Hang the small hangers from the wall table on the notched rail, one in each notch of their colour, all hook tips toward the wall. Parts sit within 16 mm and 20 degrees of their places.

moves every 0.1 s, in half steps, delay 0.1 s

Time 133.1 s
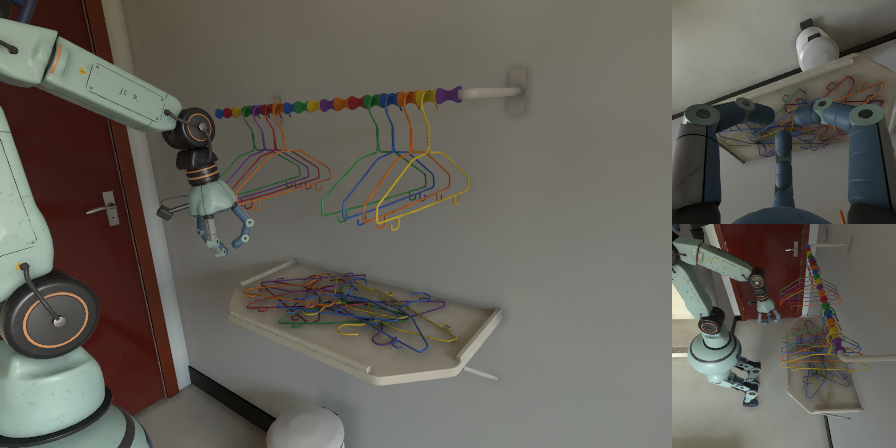C516 R439566450514599507502492600022t500481633i516510633m483509632e378472384

B500502500
B500506500
B500512500
B500518500
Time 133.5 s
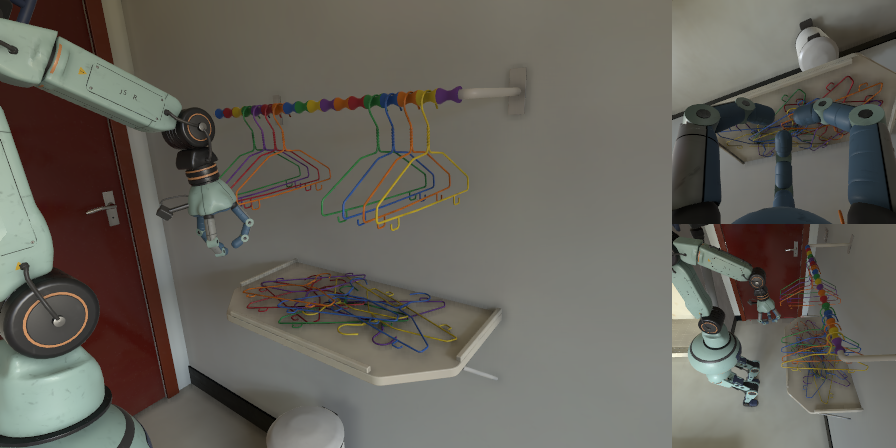C516 R438566451514599508502492600022t500481633i516510633m483509632e377472385

B501523500
B501527500
B501530500
B500533500
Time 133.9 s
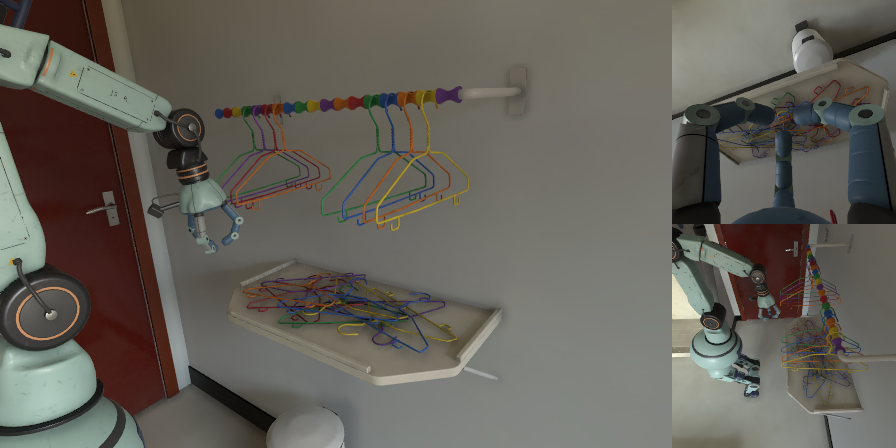C516 R431566457514599508502492600022t500481633i516510633m483509632e370472391

B500535500
B501535500
B501535500
B501533500
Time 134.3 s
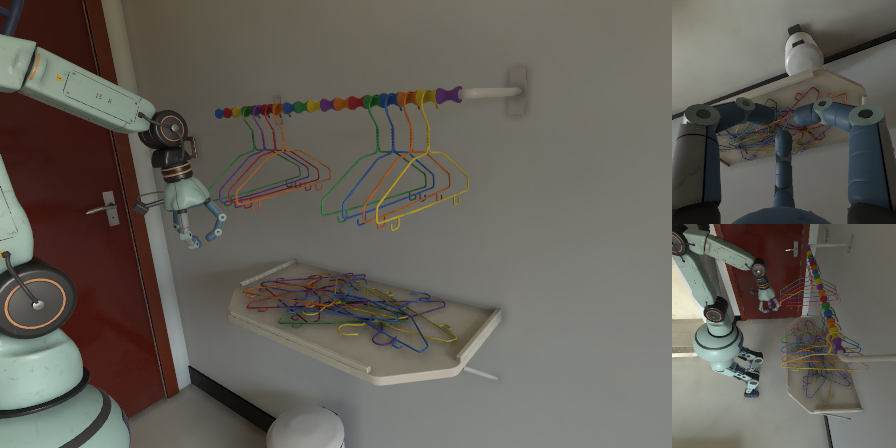C516 R419566467514599507502492600022t500481633i516510633m483509632e359472401

B500530500
B500527501
B501523501
B501518500
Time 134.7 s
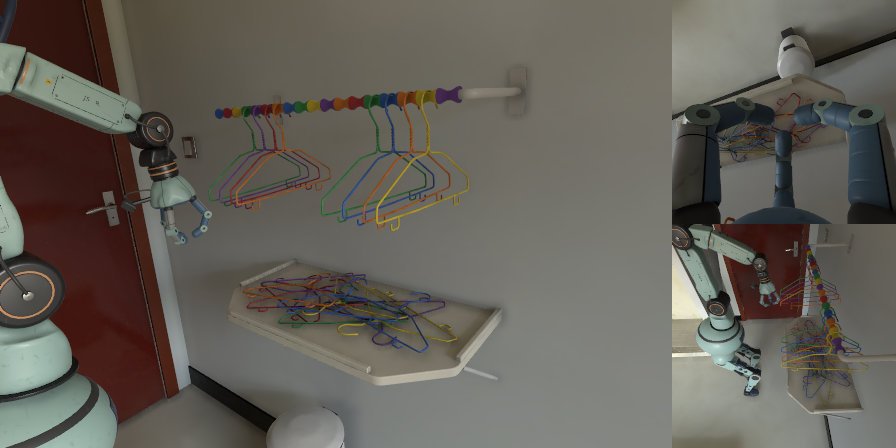C516 R408566476514599507502492600022t500481633i516510633m483509632e348472409

B500513500
B500507500
R500500498
hold
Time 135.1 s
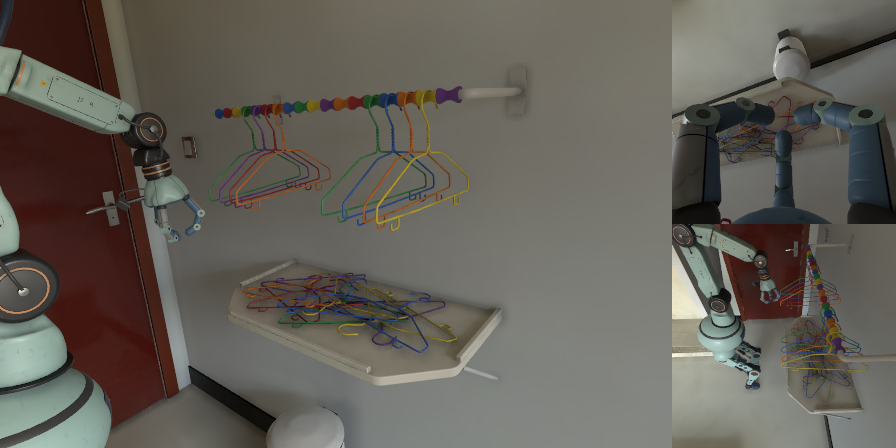C516 R404566480514599507502492600022t500481633i516510633m483509632e343472413

hold
hold
hold
R506510513498500502500
